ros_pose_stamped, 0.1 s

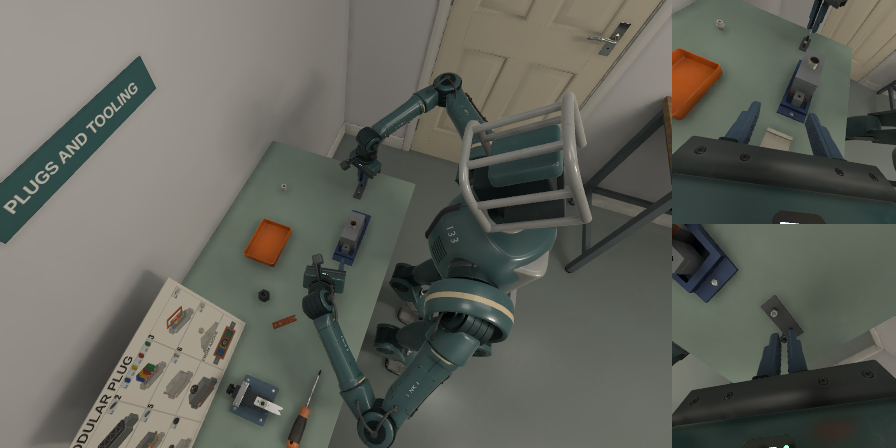R 409 -269 61, 0 0 -100, 90 -45 0, 10. L 404 107 123, 14 -81 -58, -98 -17 1, 63. Base. Camera 257 521 1096, 15 -48 -86, -94 -33 2
right_pose: {position: {x: 0.4091, y: -0.2692, z: 0.0614}, orientation: {x: 0.850, y: 0.526, z: 0.000, w: 0.002}}
right_gripper: {position: 0.0099}
left_pose: {position: {x: 0.4039, y: 0.1066, z: 0.1231}, orientation: {x: 0.682, y: -0.569, z: 0.350, w: 0.299}}
left_gripper: {position: 0.0629}
base: {forward: 0.0000, left: 0.0000, turn_left: 0.000}

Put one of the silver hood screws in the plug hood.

right_pose: {position: {x: 0.3989, y: -0.2256, z: 0.0724}, orientation: {x: 0.814, y: 0.581, z: 0.000, w: 0.002}}
right_gripper: {position: 0.0082}
base: {forward: 0.0000, left: 0.0001, turn_left: 0.000}
